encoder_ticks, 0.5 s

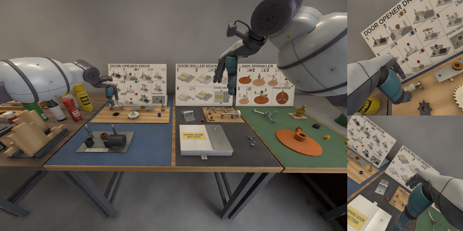R joints 112 52 -44 114 -116 103 -133, 731 -258 259, 0 0 -100, 100 0 0, 119, tips 21 -14 152, 30 130 154, 6 130 155. L joints 134 46 -100 75 76 -53 35, 981 329 77, 4 -1 -100, -100 2 -4, 29, tips 21 -24 153, 22 -92 155, 9 -54 92. Torso joints 285. Base. Head -5 34. Camera 265 -7 430, 82 -6 -57, -8 -100 0
3326,2638,1550,3345,732,3223,532,119,21,-14,152,30,130,154,6,130,155,3571,2575,909,2905,2910,1446,2442,29,21,-24,153,22,-92,155,9,-54,92,285,0,0,2048,1997,2440

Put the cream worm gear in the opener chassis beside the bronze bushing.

3325,2638,1550,3344,732,3222,532,119,21,-14,152,30,130,154,6,130,155,3558,2577,906,2912,2881,1462,2462,25,21,-28,153,22,-88,155,9,-54,93,285,0,0,2048,1995,2439
